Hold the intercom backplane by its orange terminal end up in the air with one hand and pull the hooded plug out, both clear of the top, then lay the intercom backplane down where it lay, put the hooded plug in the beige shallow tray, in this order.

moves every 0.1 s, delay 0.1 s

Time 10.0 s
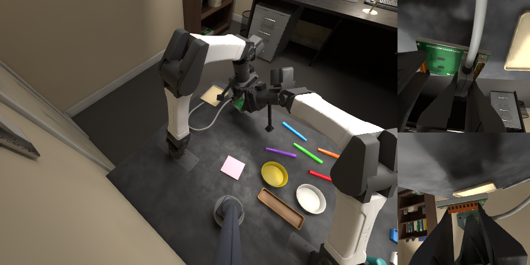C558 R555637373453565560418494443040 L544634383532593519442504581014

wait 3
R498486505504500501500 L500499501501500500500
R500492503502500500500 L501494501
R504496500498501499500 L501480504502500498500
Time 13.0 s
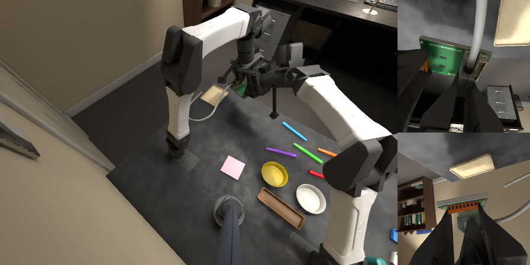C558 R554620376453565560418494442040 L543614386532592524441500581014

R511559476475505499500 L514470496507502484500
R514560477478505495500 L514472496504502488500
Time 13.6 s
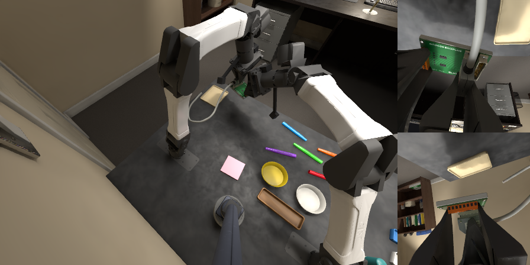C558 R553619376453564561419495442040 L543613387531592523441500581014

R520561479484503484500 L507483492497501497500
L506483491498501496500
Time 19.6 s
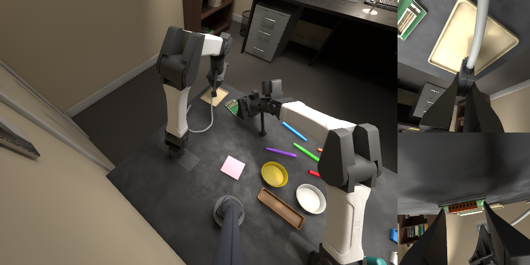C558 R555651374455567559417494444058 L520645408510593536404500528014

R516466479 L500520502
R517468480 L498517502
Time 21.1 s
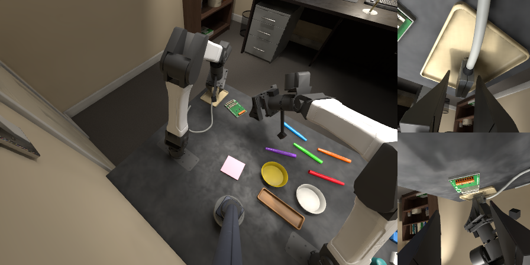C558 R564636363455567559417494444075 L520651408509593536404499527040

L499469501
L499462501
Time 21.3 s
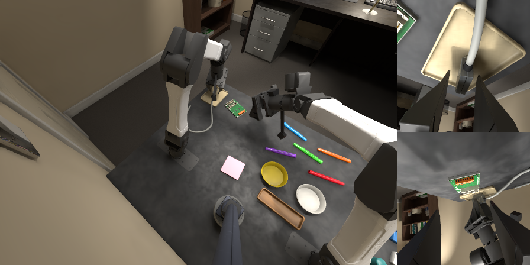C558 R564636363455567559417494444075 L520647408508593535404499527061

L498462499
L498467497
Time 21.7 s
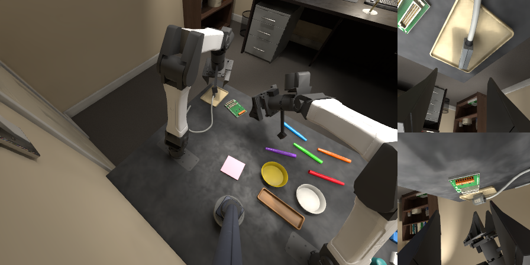C558 R564636363455567559417494444075 L520635407509593535404499527075

L497491499
hold
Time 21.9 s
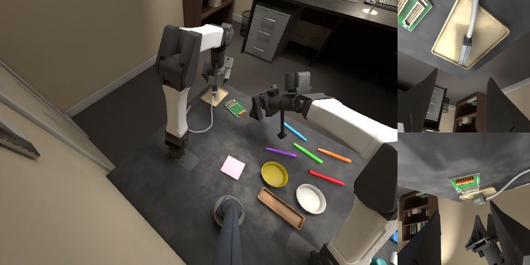C558 R564636363455567559417494444075 L519634406508593535404499527075

hold
hold
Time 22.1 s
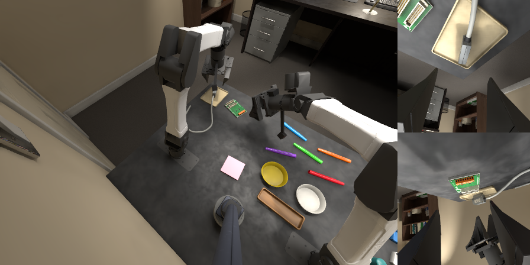C558 R564636363455567559417494444075 L519633406508593535404499527075

hold
hold
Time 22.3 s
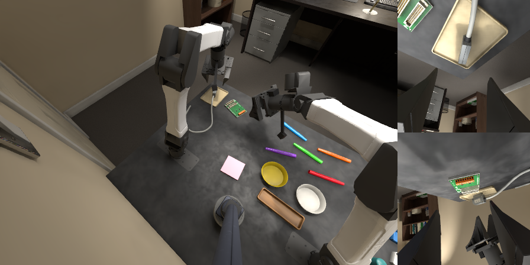C558 R564636363455567559417494444075 L519633406508593535404499527075

hold
hold
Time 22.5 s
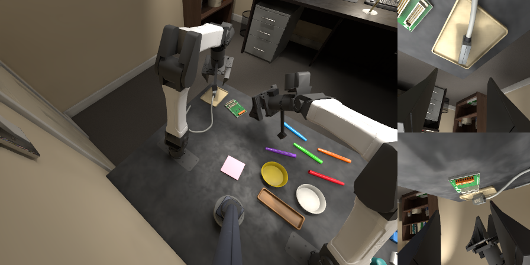C558 R564636363455567559417494444075 L519633406508593535404499527075

hold
hold
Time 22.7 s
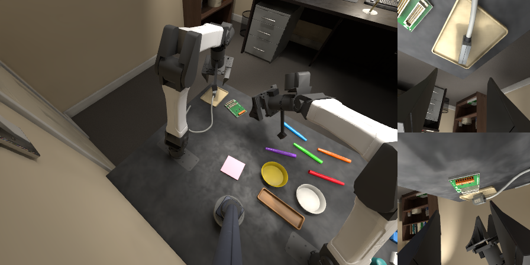C558 R564636363455567559417494444075 L519633406508593535404499527075

hold
hold
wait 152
done
